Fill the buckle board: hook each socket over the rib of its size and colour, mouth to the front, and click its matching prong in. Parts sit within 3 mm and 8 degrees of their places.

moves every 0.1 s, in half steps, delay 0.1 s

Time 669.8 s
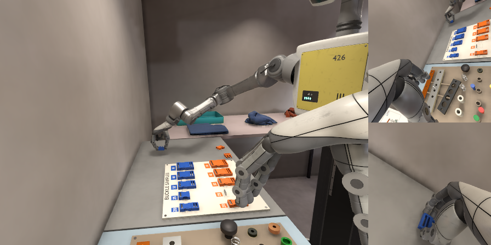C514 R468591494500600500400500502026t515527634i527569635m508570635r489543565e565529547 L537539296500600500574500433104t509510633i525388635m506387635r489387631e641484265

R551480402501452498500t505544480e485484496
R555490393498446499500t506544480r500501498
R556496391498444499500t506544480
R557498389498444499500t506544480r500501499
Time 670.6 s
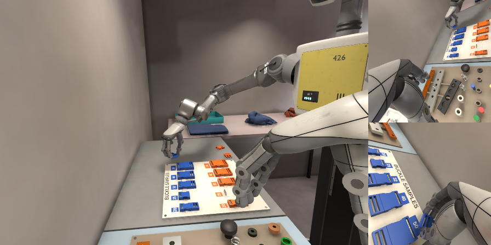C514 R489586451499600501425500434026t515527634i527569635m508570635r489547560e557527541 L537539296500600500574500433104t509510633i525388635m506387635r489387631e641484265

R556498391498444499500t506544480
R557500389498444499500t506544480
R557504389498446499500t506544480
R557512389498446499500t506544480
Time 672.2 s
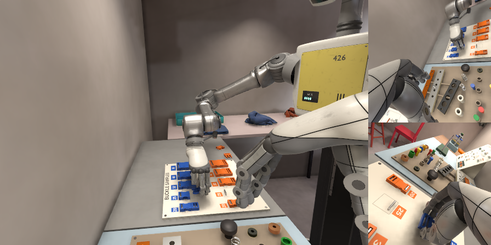C514 R516595396500600500508500400026t515527634i527569635m508570635r488547560e534533505 L537539295500600500575500433104t509510633i525388635m506387635r489387631e641484265

R497516503t507544480
R497514503500502500500t507544480
R494508500t507544480
R488502499t507544480
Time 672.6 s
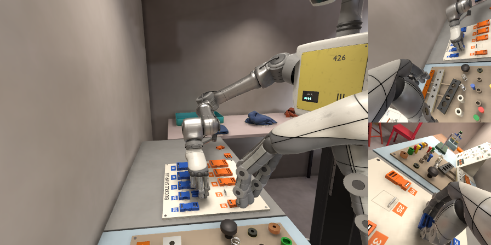C514 R515599396500600500505500400026t515527634i527569635m508570635r488547560e535535505 L537539295500600500575500433104t509510633i525388635m506387635r489387631e641484265

R482498499t507544480
R477498500t507544480
R477498500t507544480m497477489
R479498501t507544480
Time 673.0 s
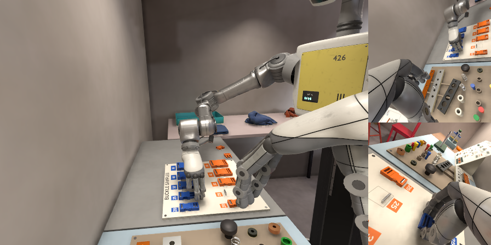C514 R511599396501600500505500400026t515527634i527569635m508570635r488547560e534534504 L537539295500600500574500433104t509510633i525388635m506387635r489387631e641484265

R479498501t507544480
R479498501t507544480m499478489
R481500501t507544480m499478490
R479500501t507544480
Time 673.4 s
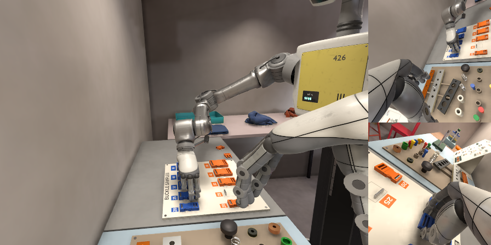C514 R508599396501600500505500400026t515527634i527569635m507570635r488547560e533533502 L538539296500600500574500433104t509510633i525388635m506387635r489387631e641484265

Rt505544480m499478489
Rt505544480
R490498499t505544480
R501498502t505544480
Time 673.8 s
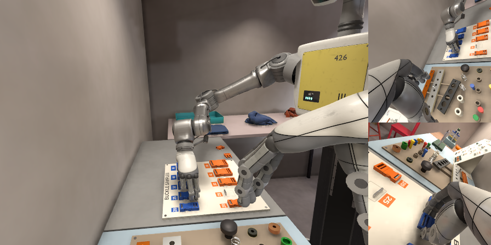C514 R507599396501600500505500400026t515527634i527569635m509569635r488547560e533533501 L538538296500600500575500433104t509510633i525388635m506387635r489387631e641484265

R508498502t505544480
R512498503t505544480
R512496503t505544480
Rt505544480
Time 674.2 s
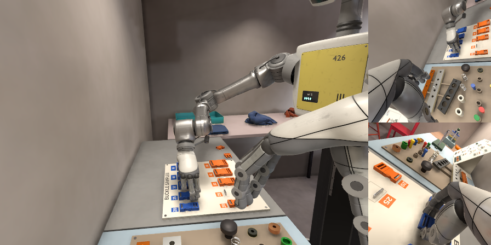C514 R508599396500600500505500400026t515527634i527569635m510570635r488547560e533534503 L537539295500600500574500433104t509510633i525388635m506387635r489387631e641484265

R508498502t505544480
Rt505544480
Rt504534488i497483494m497483493
R504498501t501512497i499494498m499494498
R500498500t500499500i500501500m501500500
